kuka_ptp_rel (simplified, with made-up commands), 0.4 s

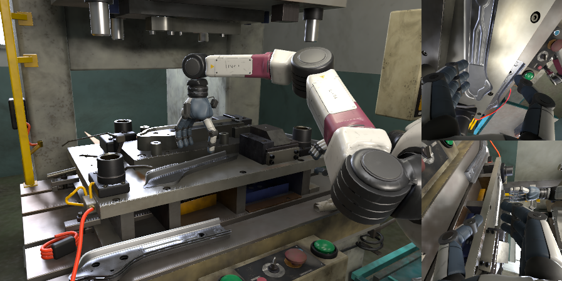R joints 139 17 53 115 -71 20 -4, 525 165 68, 11 96 -26, 2 26 97, 32, tips 0 -26 144, 23 24 146, 0 24 146, -23 24 146. L joints 140 -5 -75 73 58 -88 -17, 608 511 98, 0 0 -100, -69 -72 0, 85, tips 0 52 146, 23 -50 147, 0 -50 147, -23 -50 147. Torso joints 103. Camera -344 541 380, 96 -7 -27, -7 -100 1

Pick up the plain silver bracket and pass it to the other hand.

R: PTP_REL {A1 -15.01, A2 -4.71, A3 -0.98, A4 -8.48, A5 -4.51, A6 14.37, A7 -5.55}
R: GRIP(35.6)
L: PTP_REL {A1 -3.80, A2 5.83, A3 2.30, A4 -13.74, A5 0.42, A6 -1.45, A7 3.07}
L: GRIP(85.6)
SET_torso({t1 1.0})
